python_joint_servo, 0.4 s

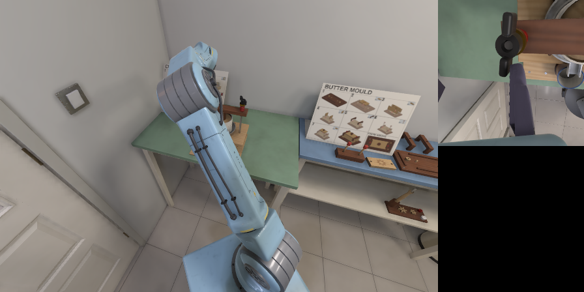R joints -25 39 -52 79 -122 -64 19, 695 -53 285, 41 -4 -91, -51 -84 -19, 72. Torso joints 538. Base. Head -23 46. Camera 14 153 677, 64 -27 -72, -39 -92 0
arm.servo_j([-0.432, 0.677, -0.902, 1.370, -2.126, -1.118, 0.332])
arm.gripper.move(0.072)
torso.move(0.538)
base.move(0.000, 0.000, 0.000)
head.move(-0.402, 0.801)

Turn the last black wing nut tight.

arm.servo_j([-0.387, 0.754, -0.872, 1.213, -2.101, -1.194, 0.429])
